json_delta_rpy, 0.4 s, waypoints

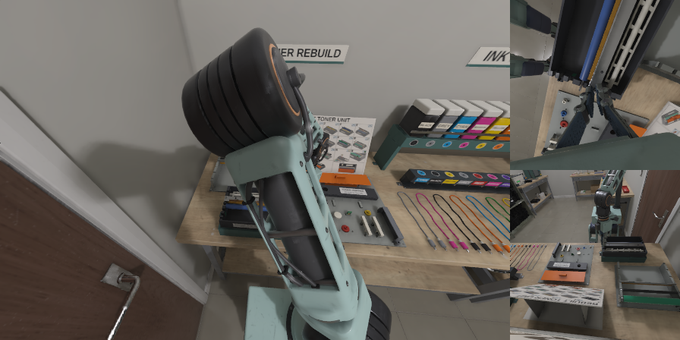R 409 12 1005, 0 0 -100, 81 58 0, 7. Base. Camera 1 142 1561, 71 6 -70, 8 -100 0

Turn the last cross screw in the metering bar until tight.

{"arm": {"grip": 0.13}, "base": {"forward": -0.1, "left": 0.0, "turn_left": 0.0}}
